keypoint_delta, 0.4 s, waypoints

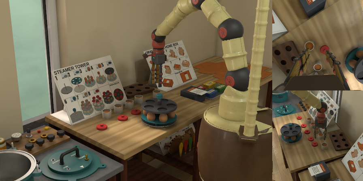R 128 811 2243, 0 100 -2, 34 -1 -94, 61. Base. Camera 928, 0 36 93, 100 0 0

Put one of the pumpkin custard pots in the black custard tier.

R500547543499500502502502504 B500500500
